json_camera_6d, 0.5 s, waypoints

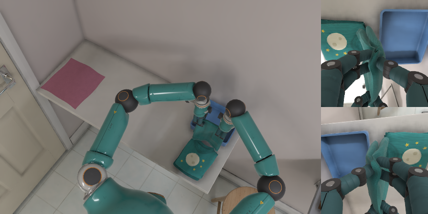R 271 104 1416, -2 41 91, -57 75 -35, 2, tips 0 -8 142, 12 11 145, -12 11 145. L 185 55 1443, 12 50 86, 56 -75 35, 3, tips 0 9 143, 12 -10 145, -12 -11 145. Base. Camera 2280, 1 -51 -86
{"right": {"position": [0.271, 0.104, 1.416], "rotation": [0.823, 0.524, -0.218, -0.567, 0.746, -0.350], "gripper": 0.002, "thumb": [0.000, -0.008, 0.142], "index": [0.012, 0.011, 0.145], "middle": [-0.012, 0.011, 0.145]}, "left": {"position": [0.185, 0.055, 1.443], "rotation": [-0.818, -0.440, 0.369, 0.562, -0.747, 0.355], "gripper": 0.003, "thumb": [0.000, 0.009, 0.143], "index": [0.012, -0.010, 0.145], "middle": [-0.012, -0.011, 0.145]}, "base": [0.000, 0.000, 0.000]}

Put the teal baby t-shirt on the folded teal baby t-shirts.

{"right": {"position": [0.272, 0.105, 1.419], "rotation": [0.834, 0.510, -0.210, -0.539, 0.834, -0.118], "gripper": 0.000, "thumb": [0.000, 0.015, 0.128], "index": [0.012, -0.010, 0.134], "middle": [-0.012, -0.010, 0.134]}, "left": {"position": [0.186, 0.056, 1.446], "rotation": [-0.804, -0.461, 0.377, 0.536, -0.836, 0.120], "gripper": 0.000, "thumb": [0.000, -0.016, 0.127], "index": [0.012, 0.011, 0.134], "middle": [-0.012, 0.011, 0.134]}, "base": [0.000, 0.000, 0.000]}
